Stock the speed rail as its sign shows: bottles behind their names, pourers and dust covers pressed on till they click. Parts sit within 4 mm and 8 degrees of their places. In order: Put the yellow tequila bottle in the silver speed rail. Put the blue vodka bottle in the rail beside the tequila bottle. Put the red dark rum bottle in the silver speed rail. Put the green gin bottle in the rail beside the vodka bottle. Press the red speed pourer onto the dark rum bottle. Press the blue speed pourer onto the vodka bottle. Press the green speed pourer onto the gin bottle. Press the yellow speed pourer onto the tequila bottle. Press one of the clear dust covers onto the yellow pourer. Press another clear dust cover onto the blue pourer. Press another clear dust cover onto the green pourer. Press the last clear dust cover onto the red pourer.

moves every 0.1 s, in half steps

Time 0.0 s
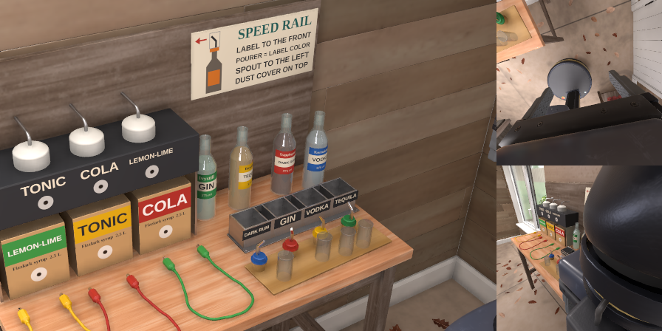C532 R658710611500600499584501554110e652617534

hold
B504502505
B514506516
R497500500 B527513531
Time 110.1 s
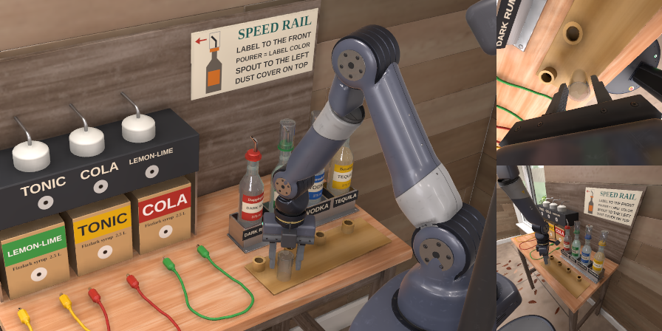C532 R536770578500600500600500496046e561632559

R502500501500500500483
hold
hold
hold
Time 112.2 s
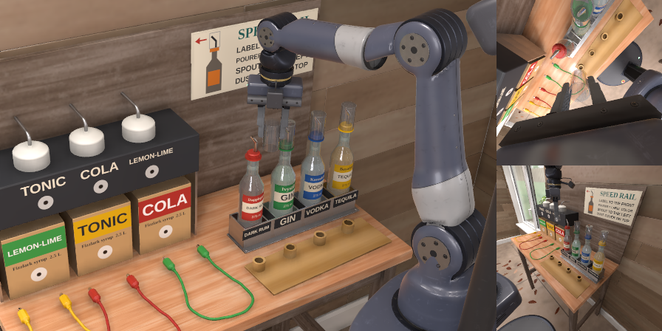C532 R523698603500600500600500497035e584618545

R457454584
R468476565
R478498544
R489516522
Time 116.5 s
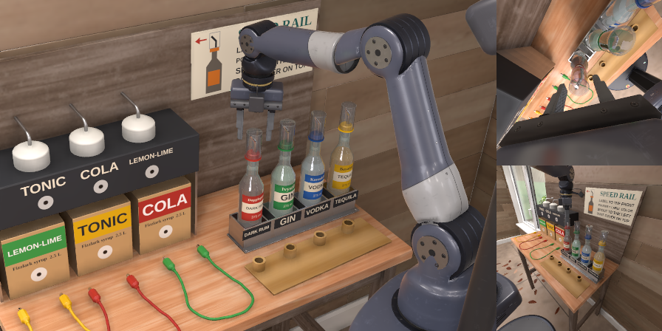C532 R516708615500600500600500496052e573626558

R506428492500500500507
R515438479
R525460461500500500518
R539478436
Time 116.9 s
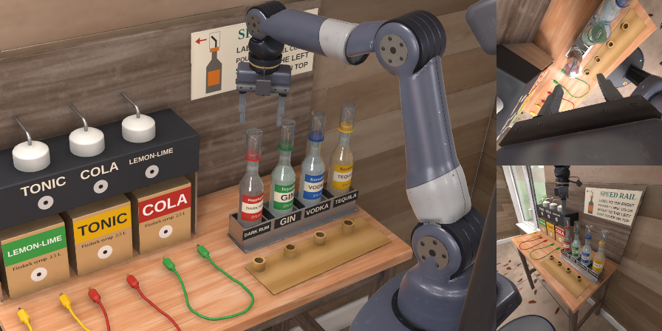C532 R520697609500600500600500496072e578622552

R552490418500500500518
R557494412
R553496419500500500509
R539498439
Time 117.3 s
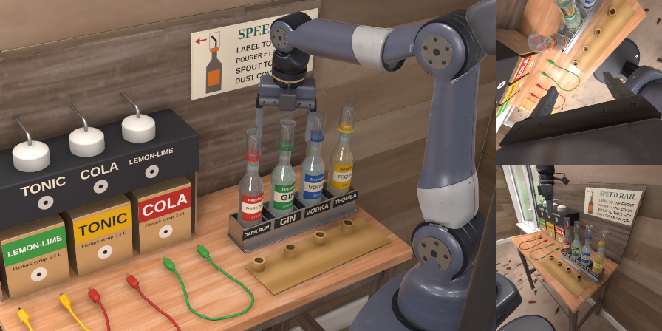C532 R531696591500600501600500497090e591616537

R525498461
R513498482
hold
hold
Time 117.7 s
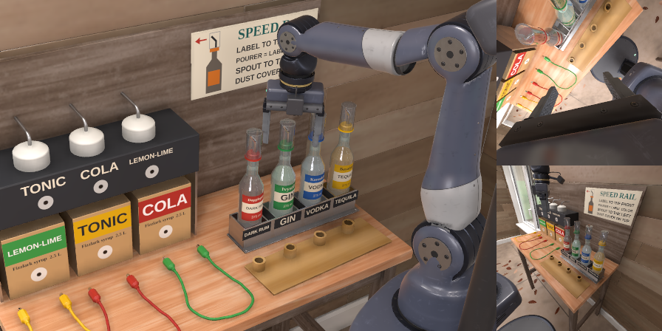C532 R534696588500600500600500496090e595615533

hold
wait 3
R502502501
hold
hold
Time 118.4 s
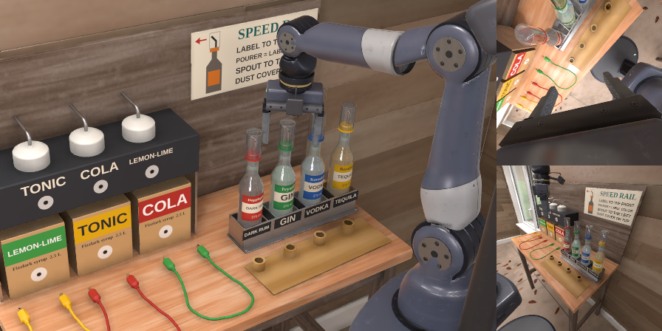C532 R534696588500600500600500497090e595615534

R500498500
hold
hold
hold
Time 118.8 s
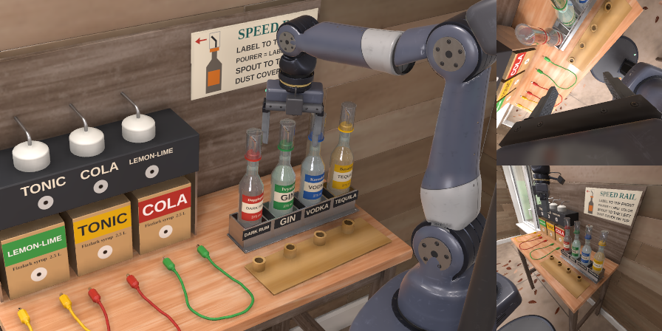C532 R533696588500600500600500496090e595615534

hold
hold
hold
hold
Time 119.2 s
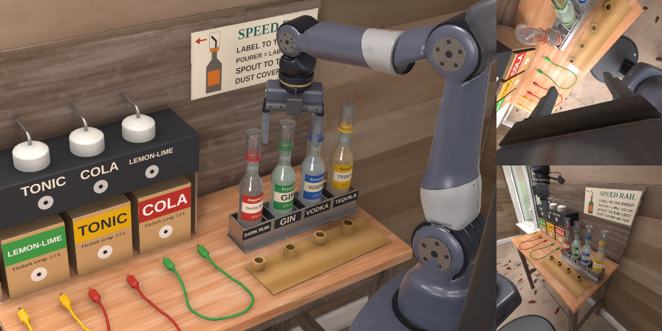C532 R533696588500600500600500496090e595615534

done
